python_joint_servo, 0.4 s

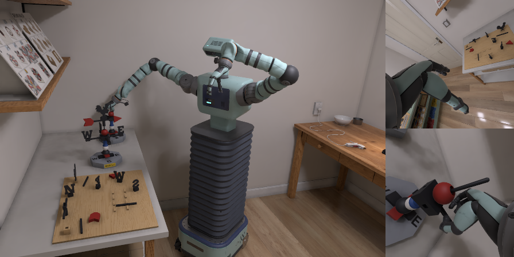R joints 45 113 -90 88 74 -8 33, 332 -717 158, -2 -29 -96, 96 -27 6, 11, tips 14 23 90, 15 55 92, 5 36 61. L joints 118 81 -69 116 131 -109 98, 421 199 502, 0 0 -100, -100 0 0, 81, tips 13 10 103, 18 -89 104, 3 -90 105. Torso joints 296. Base. Camera 1566 917 807, -76 -55 -34, -60 80 4
right.servo_j([0.786, 1.972, -1.565, 1.535, 1.283, -0.142, 0.585])
right.gripper.move(0.011)
right.move_thumb(0.014, 0.023, 0.090)
right.move_index(0.015, 0.055, 0.092)
right.move_middle(0.005, 0.036, 0.061)
left.servo_j([2.052, 1.411, -1.205, 2.016, 2.279, -1.903, 1.706])
left.gripper.move(0.081)
left.move_thumb(0.013, 0.010, 0.103)
left.move_index(0.018, -0.089, 0.104)
left.move_middle(0.003, -0.090, 0.105)
torso.move(0.296)
base.move(0.000, 0.000, 0.000)

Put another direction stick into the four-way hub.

right.servo_j([0.833, 2.140, -1.433, 1.692, 1.509, -0.333, 0.467])
right.gripper.move(0.010)
right.move_index(0.015, 0.056, 0.091)
right.move_middle(0.005, 0.036, 0.062)
